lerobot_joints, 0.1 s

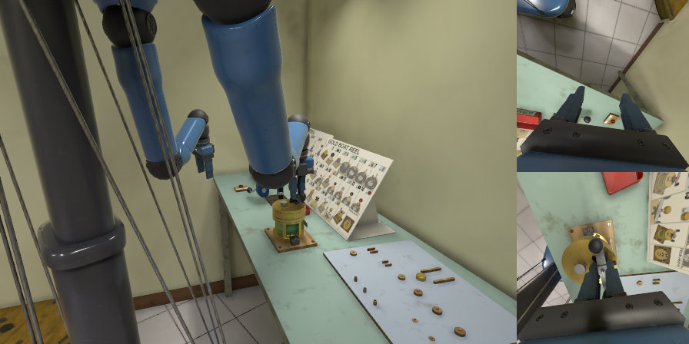R joints -36 27 76 0 -103 147, 499 85 158, 0 0 -100, 93 -37 0, 16. L joints 43 7 105 0 -104 -45, 389 504 162, 11 10 -99, 2 99 10, 64. Torso joints 786. Base. Camera -166 -581 527, 58 76 -30, 79 -61 -3
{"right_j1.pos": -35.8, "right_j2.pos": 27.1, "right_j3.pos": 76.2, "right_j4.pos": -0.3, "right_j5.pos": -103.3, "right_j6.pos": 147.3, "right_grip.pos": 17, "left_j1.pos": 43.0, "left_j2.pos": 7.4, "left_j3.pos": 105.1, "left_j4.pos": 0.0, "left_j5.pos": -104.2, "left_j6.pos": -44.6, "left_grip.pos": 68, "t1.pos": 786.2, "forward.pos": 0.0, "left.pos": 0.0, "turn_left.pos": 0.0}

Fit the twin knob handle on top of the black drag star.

{"right_j1.pos": -36.0, "right_j2.pos": 27.1, "right_j3.pos": 75.6, "right_j4.pos": -0.3, "right_j5.pos": -102.6, "right_j6.pos": 147.5, "right_grip.pos": 10, "left_j1.pos": 43.0, "left_j2.pos": 7.5, "left_j3.pos": 105.0, "left_j4.pos": 0.0, "left_j5.pos": -104.1, "left_j6.pos": -44.6, "left_grip.pos": 68, "t1.pos": 786.2, "forward.pos": 0.0, "left.pos": -0.1, "turn_left.pos": 0.0}
